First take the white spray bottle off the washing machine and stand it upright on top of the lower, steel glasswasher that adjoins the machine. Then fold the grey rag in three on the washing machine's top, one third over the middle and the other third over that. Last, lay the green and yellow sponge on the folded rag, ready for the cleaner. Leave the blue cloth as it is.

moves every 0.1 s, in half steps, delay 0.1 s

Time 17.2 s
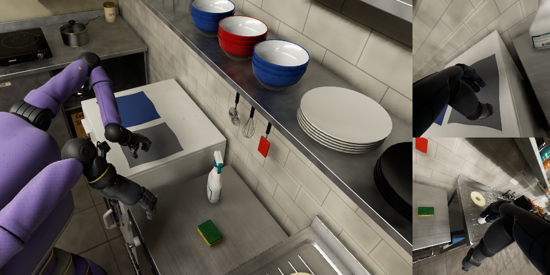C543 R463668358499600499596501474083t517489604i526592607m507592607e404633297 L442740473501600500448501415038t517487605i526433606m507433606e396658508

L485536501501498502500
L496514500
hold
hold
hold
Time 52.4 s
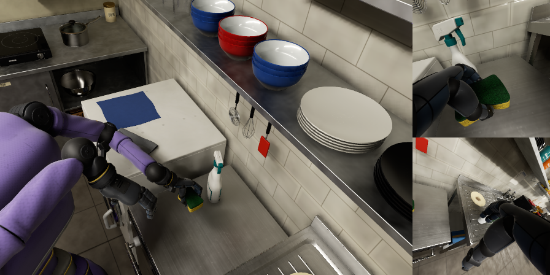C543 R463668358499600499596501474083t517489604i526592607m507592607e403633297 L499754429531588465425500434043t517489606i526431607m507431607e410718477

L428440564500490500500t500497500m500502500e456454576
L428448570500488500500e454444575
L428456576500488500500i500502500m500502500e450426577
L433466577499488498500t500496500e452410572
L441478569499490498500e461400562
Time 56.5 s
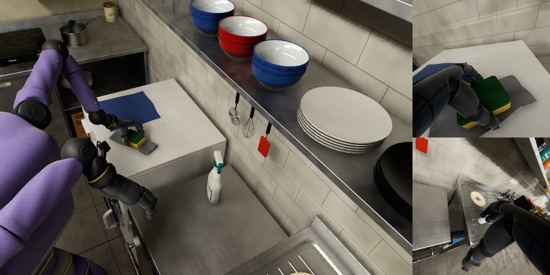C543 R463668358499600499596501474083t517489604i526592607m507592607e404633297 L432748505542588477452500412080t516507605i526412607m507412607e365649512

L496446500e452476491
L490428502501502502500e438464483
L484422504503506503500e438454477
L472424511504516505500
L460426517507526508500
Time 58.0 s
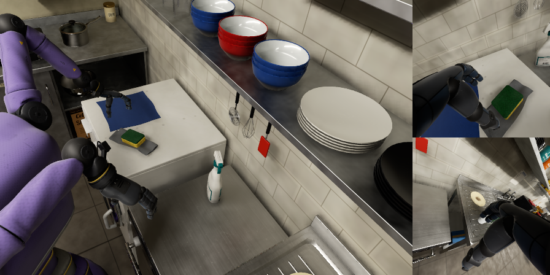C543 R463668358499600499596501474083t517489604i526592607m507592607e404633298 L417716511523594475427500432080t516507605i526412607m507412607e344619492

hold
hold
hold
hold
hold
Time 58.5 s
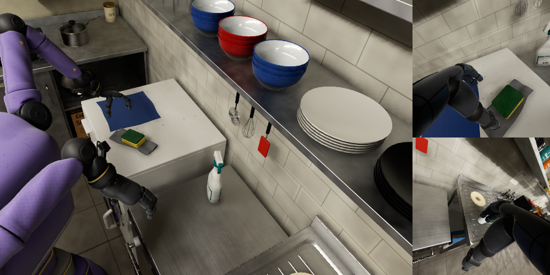C543 R463668358499600499596501474083t517489604i526592607m507592607e404633297 L417716511523594475427500432080t516507605i526412607m507412607e344619493

hold
hold
hold
hold
hold
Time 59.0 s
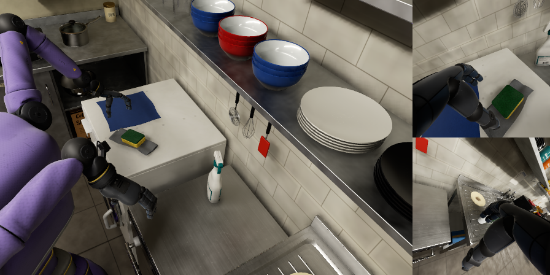C543 R463668358499600499596501474083t517489604i526592607m507592607e404633297 L417716511523594475427500432080t516507605i526412607m507412607e344619493

done
